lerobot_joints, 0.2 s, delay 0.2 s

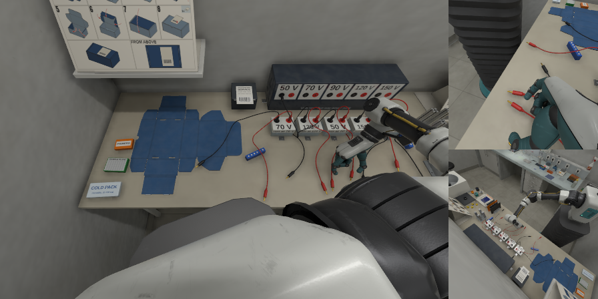R joints -19 71 74 106 -92 -82, 150 -545 72, -52 2 -86, 30 94 -17, 43, tips 15 7 118, 15 87 120, 6 44 74, -10 41 66, -21 39 60. Torso joints 429. Base. Head -20 60. Camera 54 -30 714, 46 -17 -87, -34 -94 0
{"j1.pos": -19.4, "j2.pos": 70.8, "j3.pos": 74.5, "j4.pos": 105.9, "j5.pos": -91.6, "j6.pos": -81.5, "grip.pos": 45, "thumb_x.pos": 15.3, "thumb_y.pos": 7.3, "thumb_z.pos": 118.1, "index_x.pos": 15.0, "index_y.pos": 86.6, "index_z.pos": 119.6, "middle_x.pos": 6.3, "middle_y.pos": 43.6, "middle_z.pos": 74.3, "ring_x.pos": -9.9, "ring_y.pos": 40.5, "ring_z.pos": 66.1, "little_x.pos": -21.0, "little_y.pos": 39.2, "little_z.pos": 59.8, "t1.pos": 428.6, "forward.pos": 0.0, "left.pos": 0.0, "turn_left.pos": 0.0, "pan.pos": -20.1, "tilt.pos": 60.2}

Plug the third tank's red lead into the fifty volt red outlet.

{"j1.pos": -11.6, "j2.pos": 63.5, "j3.pos": 56.2, "j4.pos": 110.0, "j5.pos": -93.9, "j6.pos": -89.2, "grip.pos": 45, "thumb_x.pos": 14.4, "thumb_y.pos": 7.1, "thumb_z.pos": 118.9, "index_x.pos": 14.6, "index_y.pos": 86.0, "index_z.pos": 118.7, "middle_x.pos": 6.4, "middle_y.pos": 43.6, "middle_z.pos": 74.4, "ring_x.pos": -9.9, "ring_y.pos": 40.5, "ring_z.pos": 66.2, "little_x.pos": -21.6, "little_y.pos": 39.0, "little_z.pos": 59.3, "t1.pos": 428.6, "forward.pos": 0.0, "left.pos": 0.0, "turn_left.pos": 0.0, "pan.pos": -20.0, "tilt.pos": 60.2}
